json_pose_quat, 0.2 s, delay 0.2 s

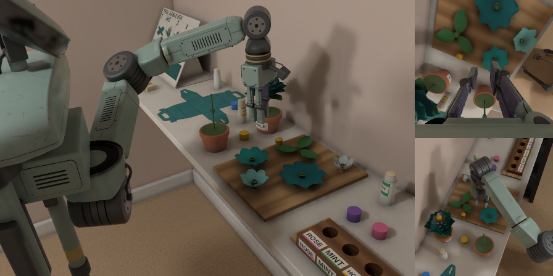R 665 199 160, 2 -1 -100, -82 -58 -1, 26. Camera 316 -689 633, 19 85 -49, 96 -26 -9
{"arm": {"position": [0.665, 0.199, 0.160], "rotation": [0.001, 0.888, -0.459, 0.010], "gripper": 0.026}}

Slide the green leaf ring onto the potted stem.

{"arm": {"position": [0.756, 0.190, 0.116], "rotation": [0.001, 0.914, -0.406, 0.005]}}
